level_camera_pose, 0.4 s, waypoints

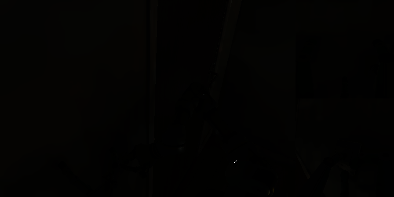R -86 920 623, -75 66 7, -48 -60 64, 11, tips 0 -2 147, 17 10 108, -16 9 108. L -162 677 445, -51 7 86, 81 -30 51, 142, tips 0 82 147, 71 -41 147, -71 -41 147. Camera 2131, 0 68 74, 100 0 0
R479730406425566507452440564011t500500500i500500500m500500500 L459669361449507586581470551142t500500500i500500500m500500500

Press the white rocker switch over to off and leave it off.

R486729403427568506451442565011t500504498
